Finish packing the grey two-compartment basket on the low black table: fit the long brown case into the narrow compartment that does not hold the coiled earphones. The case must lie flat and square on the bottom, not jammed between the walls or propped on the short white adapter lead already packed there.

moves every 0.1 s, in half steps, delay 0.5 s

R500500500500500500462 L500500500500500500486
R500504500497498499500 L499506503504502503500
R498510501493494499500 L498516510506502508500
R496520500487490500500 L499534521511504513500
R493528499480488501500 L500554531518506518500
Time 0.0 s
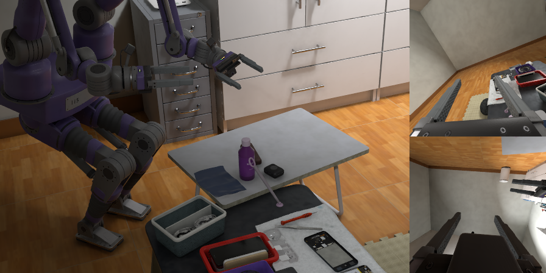C529 R480664632599507514486501599080e385581665 L523689678556507417421535450080e453601743

R491534500479484502500 L498574541522506523500
R489540501476482501500 L497590548523506524500
R491546500471480501500 L496602551523508524500
R491548500471478501500 L496604551523508524500
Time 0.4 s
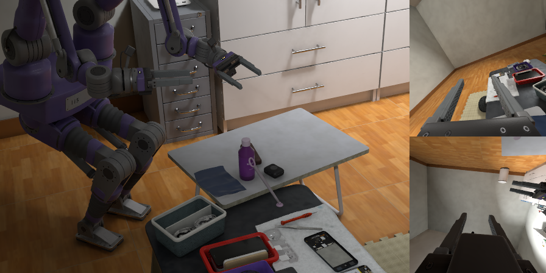C529 R480665632598507516483505598045e386581663 L523692679554512417419534452066e453601743

R489546501471480501500 L495604549523508524500
R487546500471480501500 L496606546522508523500
R488546499471480501500 L496606542522506523500
R490548498471480501500 L496608538523506524500
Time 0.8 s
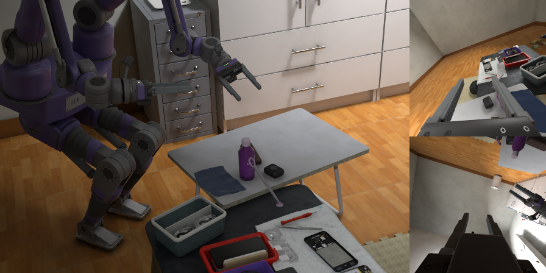C529 R478673632596511527471522593042e389586657 L523709689547534418412526461066e456604747

R490544498474480502500 L495602531523508524500
R490538498479482502500 L496596524522508523500
R490530498480486501500 L496582515518506518500
R493524499484490499500 L498564505512504512500
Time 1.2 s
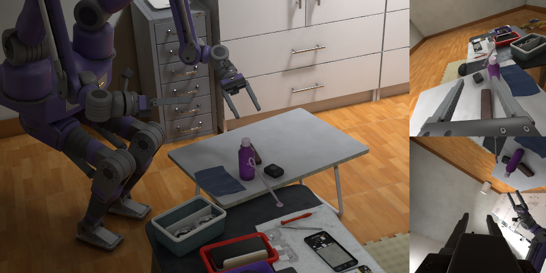C529 R475684632591519538457542580042e393591651 L522733700534554423406516470066e464614750

R496516500489492501500 L500544500508502507500
R497510499494494501500 L501528497
R500506500496498500500 L501516497501500502500
R500502500
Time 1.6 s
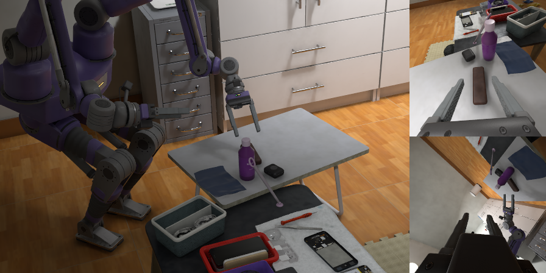C529 R473693631584527546447555564042e395596646 L521755706519570432403504476066e470627751

hold
hold
L499502498
L503514492
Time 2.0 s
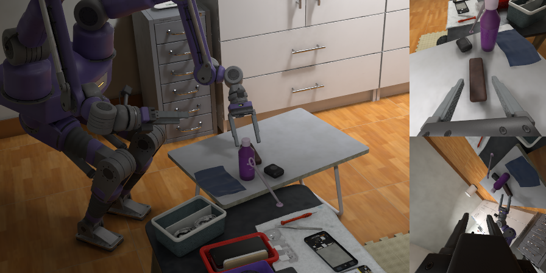C529 R472696631582531549444560557042e396598645 L521764706515574435403500478066e472634750

L505526488
L505528491
L502522495
L501512497
hold
